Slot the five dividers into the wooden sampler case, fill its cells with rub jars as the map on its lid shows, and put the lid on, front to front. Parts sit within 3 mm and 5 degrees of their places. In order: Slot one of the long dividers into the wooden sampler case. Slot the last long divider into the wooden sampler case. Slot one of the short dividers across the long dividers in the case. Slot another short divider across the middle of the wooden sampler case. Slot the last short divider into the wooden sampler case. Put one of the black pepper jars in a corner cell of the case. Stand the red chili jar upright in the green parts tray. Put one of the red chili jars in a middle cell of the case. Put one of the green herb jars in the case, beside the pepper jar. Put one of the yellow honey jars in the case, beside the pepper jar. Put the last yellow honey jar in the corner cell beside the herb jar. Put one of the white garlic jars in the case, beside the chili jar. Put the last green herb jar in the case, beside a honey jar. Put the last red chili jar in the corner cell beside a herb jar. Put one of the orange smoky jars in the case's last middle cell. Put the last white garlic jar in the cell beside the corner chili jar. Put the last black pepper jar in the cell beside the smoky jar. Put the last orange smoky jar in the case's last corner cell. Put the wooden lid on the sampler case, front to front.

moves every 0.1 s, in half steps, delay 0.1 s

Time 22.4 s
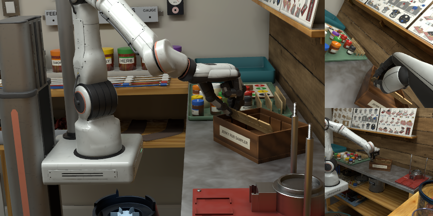C515 R544602618536592513584462539000t522556676i534575678m510575677r486561579l469559572e434513663

R513508508487498523500
R511510505492498515500t505534485m498488494
hold
hold
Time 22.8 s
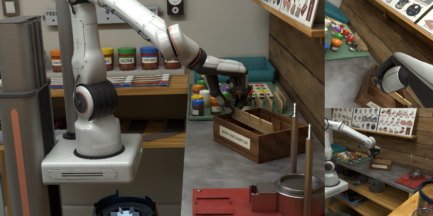C515 R546602619526596508587473542000t522556676i534575678m509575677r486561579l469559572e434513663

hold
hold
R504510502495500509500
R505508505492498519500
R509508505489498521500
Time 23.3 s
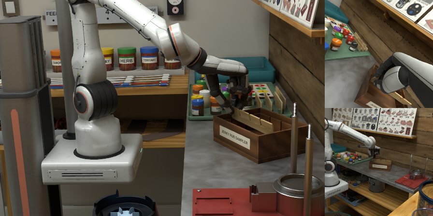C515 R546602619522597506588478542000t522557676i534576678m508575677r486561579l469559572e434513662

R508506503490498519500
R498508500493496511500
R492510499
R490510497498496502500
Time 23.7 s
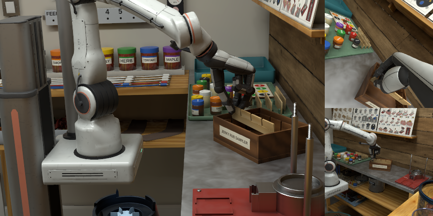C515 R546602619512599501589489545000t522556676i534576678m508575677r486561579l469559572e434513661

R492510497498496502500
R498510500
R504504502498502500500
hold
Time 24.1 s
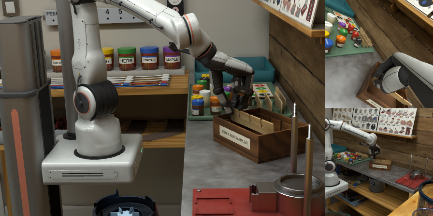C515 R546603619511599501588490546000t522556676i534576678m508575677r486561579l469559572e435513661

hold
R498498500500500500500
hold
hold
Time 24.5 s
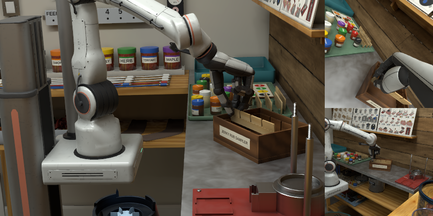C515 R546603619511599500589490545000t522557676i534576678m508575677r486561579l469559572e434513661

R505502505492500513500
R511502507487500525500
R509500505490500519500
hold
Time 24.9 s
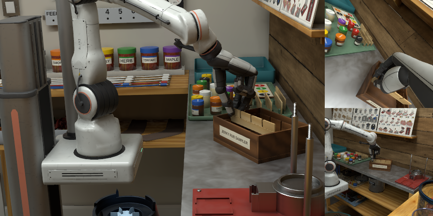C515 R547603620501600495589502545000t522557676i534576678m508575677r486561579l469559572e436512659

hold
hold
Rt503527489i496484494m500491497
Rt502520492i497488495m500495498r499501499l500501499
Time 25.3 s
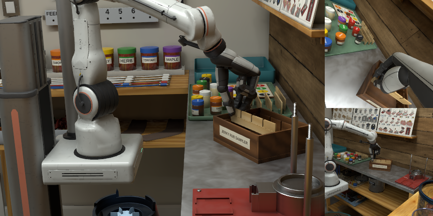C515 R547603620500600494589503545000t522556676i534576678m508576677r486561579l469559572e436512659

Rt502514496i498491497m500498500
R500500500t501510497i498492497m500499500
R503502492t501508498i498493498m500500501l501499500
R506506483t501507498i498494498r500500501l501499501
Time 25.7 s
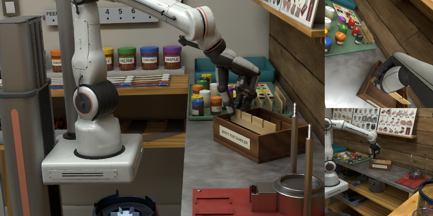C515 R547603619500600494589503545000t522555677i534576678m509576678r485561578l468560571e436512659

R512506471500500500500t500505498i498495498m500499499r500499502l501499502
R514504466502500500500t499504498i499495498r500499504l501499503
R517502462t498504499m500499499r500499504l501498504
R517500458502500502500t498503499i499496499r500499505l501498504
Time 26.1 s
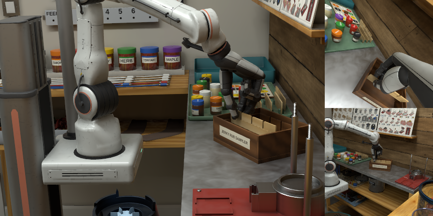C515 R550605613499600495589503545001t523555676i534576678m509577678r485560582l469558575e443512655

R517498458504502502500r500499504l501498504
R517498458i499497499r500499504l501499503
R517498462502500500500t499503499r500499503l501499503
R517500464
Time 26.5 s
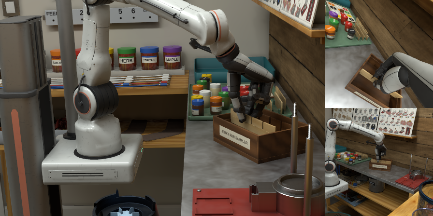C515 R554604605498600497589503545001t522554677i534577679m509577678r486559587l469556579e448513650

R511500473502500500500r500499502
R506498485l501500501
R501498492
Rr500500501
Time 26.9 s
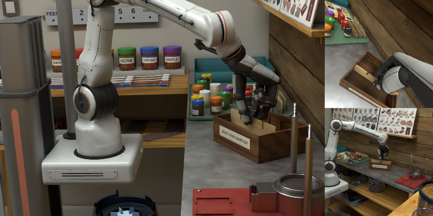C515 R556605600497600499589503545001t522554677i534577679m509577678r486558589l470556581e453514645

Rl500500501
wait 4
Rt500510497i499493498m500497498
Rt501521493i497488496m499491496r500500498l501501498
R500498500498500502500t503533487i496482493m499486493r500500496l501501496
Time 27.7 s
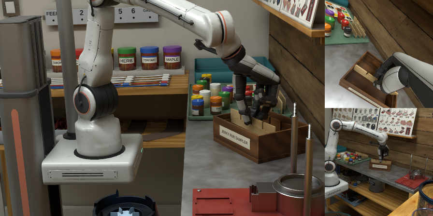C515 R556605600498600499589503545001t522555677i534577679m509577678r486558590l469556582e453514646

R500498502496500503500t503534485i495481492m498485492
R499498504496500503500t503534485i495480492m499485492r500501496l501501497
R499500504496500503500r500501496l501501497
R499508504496500501500r500501496l500501497
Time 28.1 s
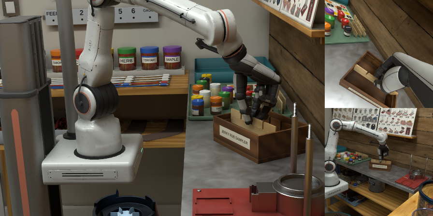C515 R556605600496600497590505544000t521557676i534576679m508576678r486558586l470557578e453514646

R498518502r500501496l500501497
R498524502
R498526500r499502498l500501498
R498524500
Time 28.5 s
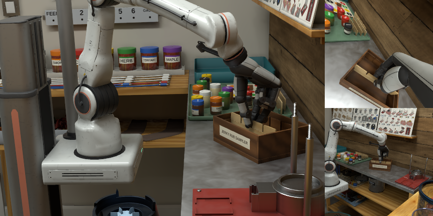C515 R557608601495600495590507544000t522557676i534576679m510576678r486559581l469558574e453514646

R498526500
R498522502
R498516502
hold
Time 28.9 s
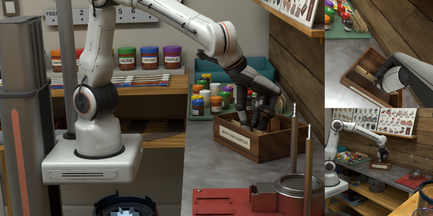C515 R556614601495600495590506544000t522557676i534576679m510576677r485561580l469559573e455515645

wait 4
Rt502518494i497490496m498493496
R498500502t501500500i500499500m500499500
R498498502t500499500i500501500m500501500
R498496500t500499500i500502500m501502500
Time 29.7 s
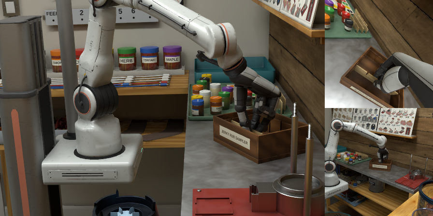C515 R556614601495600495590506544001t522554677i534577679m510576678r485561580l469559573e454515645

R500486500t500499499i500502499m500502499
R500472500t500498500i500503500m500503500
R500448502t500492499i500510499m500508500r500499502l500499502
R501434510500504500500t500492500i499508500m499507501r501495505l501497508
